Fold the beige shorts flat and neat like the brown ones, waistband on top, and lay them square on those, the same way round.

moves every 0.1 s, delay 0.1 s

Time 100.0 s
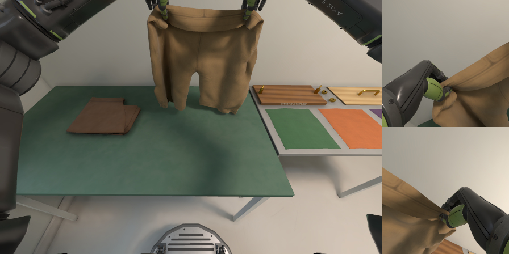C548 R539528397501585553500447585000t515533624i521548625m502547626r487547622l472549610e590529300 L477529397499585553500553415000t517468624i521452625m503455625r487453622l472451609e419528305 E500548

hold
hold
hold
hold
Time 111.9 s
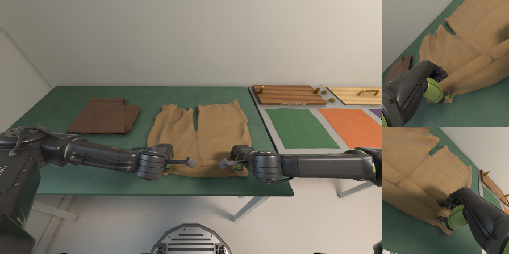C548 R540636320500600500500500600040t515519624i521573627m503575627r487575623l470579611e615570282 L476637320500600500500500400044t515483625i521426627m503423627r486420623l470420612e399576299 E500548

Ri500505499r500506499 Lt500503500i500493499l501493498
Ri499500500m500501500 L499499499i500497500m500499500
Ri500498501m499497501 Lm500502501
Ll500499500
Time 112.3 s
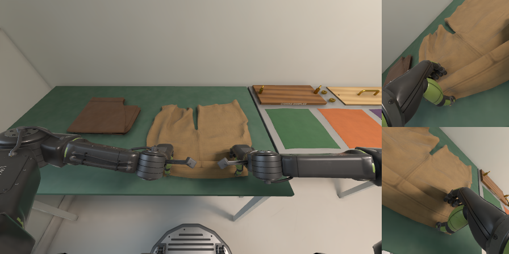C548 R540636320500600500500500600063t515509624i521586625m505588624r488584621l472587609e615570282 L476637320500600500500500400067t515493624i521413625m504411624r488413621l473411609e399576299 E500548

Ll500501500
R500500499m500499500 L500500499
R500501498 L500501498
R500501497 L500501497
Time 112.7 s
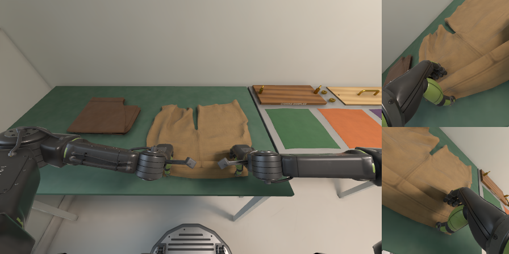C548 R540636320500600500499500600060t515509624i521584626m504585625r487585621l472587609e615570282 L476637320500600500500500400065t515493624i521414626m504413625r488413621l473411609e399576299 E500548

R500501496 L499501496
R500500495 L499501496
R499500495 L499500496i500500499m499501500
R499501496 L500500495
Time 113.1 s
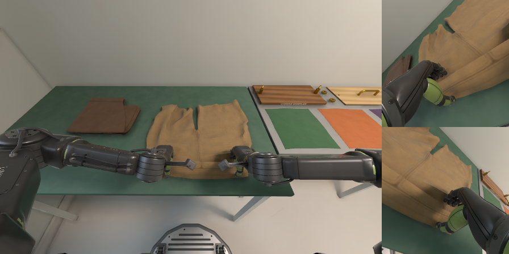C548 R540636319500600500500500600061t515509624i521585626m504585625r487585621l472587609e615571281 L476637319500600500500500400065t515493624i521413626m504413625r488413621l473411609e399577298 E500548

R499501495 L500501495
R500500494 L500501495
R500500495 L499500495i500500501
R500501495 L499500495t501500500
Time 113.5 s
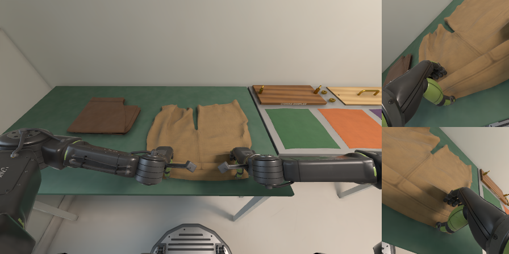C548 R540637317500600500500500600061t515509624i521585626m504585625r487585621l472587609e615571281 L476638317500600500500500400065t515493624i521414625m503413625r488413621l473411609e399577298 E500548

R500501495 L499501496
R500501495i499499500 L500501496m501502501
R500501495m500499501 L500500495
R500501495m500498501 L500501494
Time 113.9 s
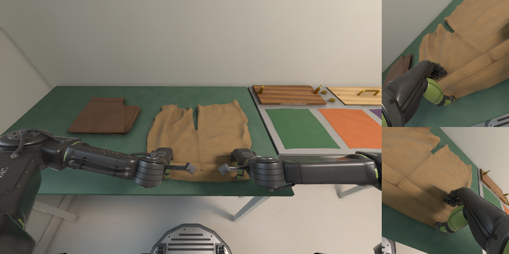C548 R540637316500600500500500600061t515509624i521585625m504585625r487585621l472587609e615571281 L476637316500600500500500400065t515493624i521413626m504413625r488413621l473411609e399578298 E500548

R500501495 L500501495m500502500
R500501494 L499501495
R500501494i501499500m500498500 L499501495
R500501495 L500501494m500503500
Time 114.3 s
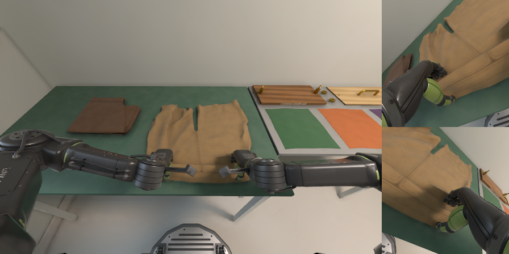C548 R540637314500600500500500600060t515509624i520584625m504585626r487585621l472587609e615572280 L476637315500600500500500400065t515493624i521413626m504413626r488413621l473411609e399578298 E500548

R500501495 L500501495
R500501495 L499501495t499500499m500503499
R499501494 L499501495i500500499
R499501494i500500499 L499500495
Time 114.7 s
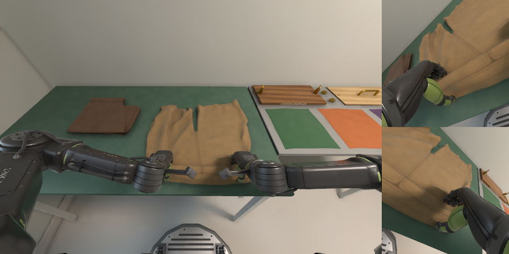C548 R540637313500600500500500600060t515509624i521584625m504585625r487585621l472587609e616572280 L476637313500600500500500400064t515493624i521413626m504414625r488413621l473411609e400579298 E500548

L500500496t500501500m500501500
hold
Ri500500501 Lt500501501
Lm500500501
Li500501501
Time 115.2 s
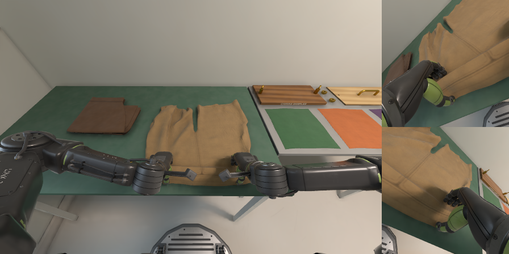C548 R540637312500600500500500600060t515509624i521584625m504585625r487585621l472587609e616572280 L476637312500600500500500400065t515493624i521413625m504414625r488413621l473411609e400579298 E500548

R500501498
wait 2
R500496499499499499500m501498500 L500496499
R500491500499497499500 L499491500t501500500m500499500
R499483503498494500500 L499483501
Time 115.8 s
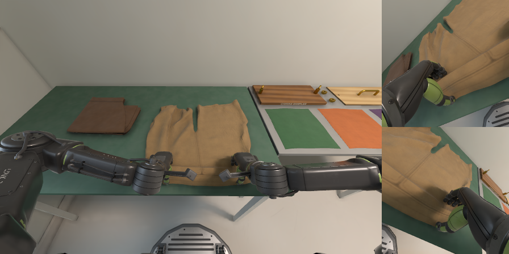C548 R540636312501600500499500600060t515509624i521584626m504584626r487585621l472587609e616572280 L476637312500600500500500400065t515493625i521414626m504414626r488413621l473411609e400579298 E500548

R499476505497492500500m499501500 L498476502
R499472506497490500500 L497473503
R499471506497489500500 L497473503e497482503
R500473507498491500500m500501500 L495474504501501501500
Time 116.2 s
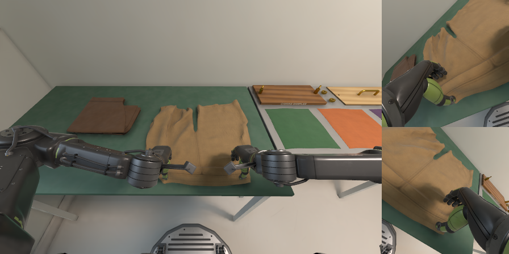C548 R540627314501600496487504599060t515509624i521584626m504584625r487585621l472587609e618565278 L475628313500600500500500400065t515493625i521414626m504413625r488413621l473411609e398575299 E500548

R500476507500494500500 L494476505500502501500
R501478507501496500500 L492477506500502500500
R502479507 L490478507500503500500
R502479506500498500500 L487479507500503500500
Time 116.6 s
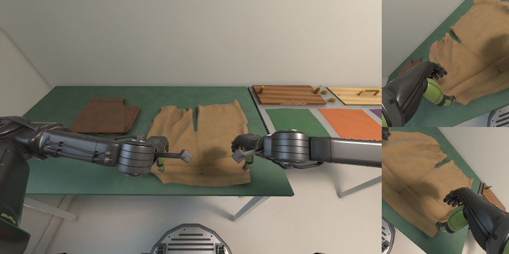C548 R540617317502600495477505597060t515509624i521584626m504584625r487585621l472587609e620559276 L472618315500600500498500400065t515493625i521414626m504413625r488413621l473411609e395567298 E500548

R503479507501497501500 L484479507500502500500
R504480507501497501500 L482480508500502500500
R505481507501498500500 L480481509500503500500
R506482507501498500500 L478482510500503500500e478486478
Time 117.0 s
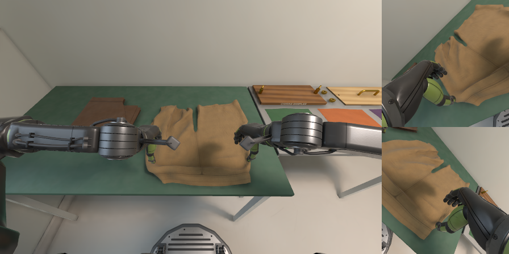C548 R542608320501600496473504596060t515509624i521584626m504585625r487585621l472587609e621555274 L466609319499600500494500400065t515493625i521414626m504413625r488413621l473411609e387561292 E500548

R506483508501498500500 L476482511500502499500e479486476
R507484508500498500500 L474483511500502500500
R508485508501497500500 L472484511500503500500
R509486508501497500500 L470485512
